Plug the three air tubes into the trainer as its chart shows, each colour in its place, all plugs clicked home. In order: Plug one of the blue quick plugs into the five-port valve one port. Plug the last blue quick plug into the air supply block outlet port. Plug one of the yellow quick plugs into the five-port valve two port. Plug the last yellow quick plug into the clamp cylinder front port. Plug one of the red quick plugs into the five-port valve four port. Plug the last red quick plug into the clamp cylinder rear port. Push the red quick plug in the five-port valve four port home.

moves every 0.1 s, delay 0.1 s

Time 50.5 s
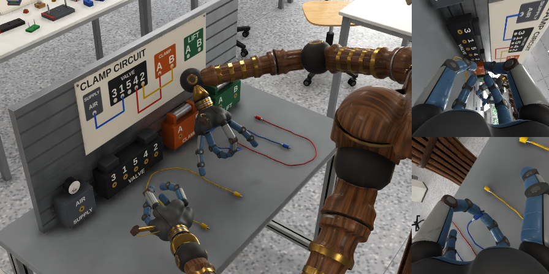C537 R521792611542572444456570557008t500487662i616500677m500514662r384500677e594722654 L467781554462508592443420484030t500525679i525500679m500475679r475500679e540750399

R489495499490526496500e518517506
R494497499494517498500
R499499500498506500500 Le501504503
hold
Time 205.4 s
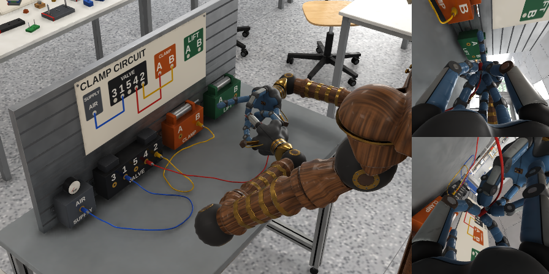C537 R538784658439500421500400500007t500487662i628500671m499514662r384500677e663767650 L544784653462509592442420484018t500518679i519500679m500481679r481500679e510762505

Lt500494500i494500500m500506500r506500500
Lt500494500i494500500m500506500r506500500
Lt500494500i494500500m500506500r501500500
Lt500499499i494500499m500502499r500500499
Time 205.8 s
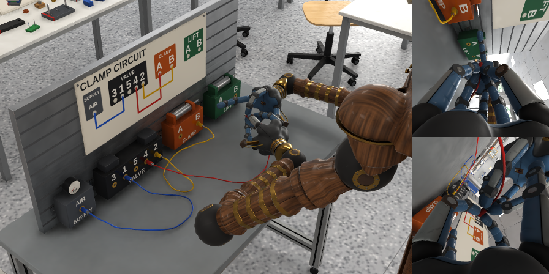C537 R538784658439500421500400500007t500487662i628500671m499514662r384500677e663767650 L544784653462509592442420484006t500512680i513500680m500486680r485500680e510762505

Li493500499
Li491500501
Lt500497499i494500499m500505498r503500499
Lt500493497i491500493m500511495r510500495
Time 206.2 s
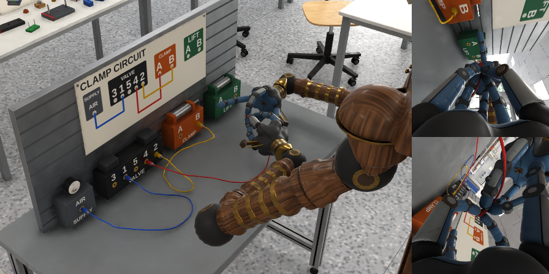C537 R538784658438500421500400500007t500487662i628500671m499514662r384500677e663767650 L544784652462509592442420484007t500513679i509499683m499486680r484500680e510762505

Li492501491
Lt500493496
Rm502493495 Li491500494m500510495r510499495
Lt500494497i490500494m500511494r510499495
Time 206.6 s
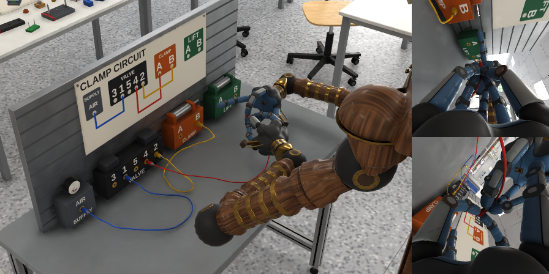C537 R538784658439500421500400500007t500487662i628500671m499514663r384500677e663767650 L544784652462509592442420484001t500509678i509499679m500488679r486501679e510762505

Lt500493496i488501493m500512493r511499494
Lt500492496i487501492m500513492r512499493
Lt500491495i485501491m500515491r514499492
Rt500503498m501495496 Li484501491m500516491r515499492
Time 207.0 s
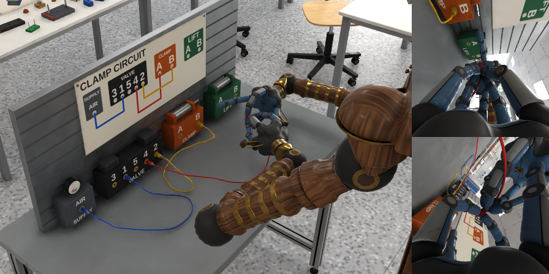C537 R538784658439500421500400500007t500487662i628500671m499514663r384500677e663767650 L544784652462509592442420484002t500509678i510499679m500488679r487501679e510762505

Rt500501499m500498499 Lt500490494i483501489m500517490r515499491
Rt500499500m500501500 Lt500489494i482501489m500518490r516499491
Rt500499500m500501500 Lt500488493i480501488m499519489r517499490
Rt500498500m500502500 Li479501487m500520488r518499489
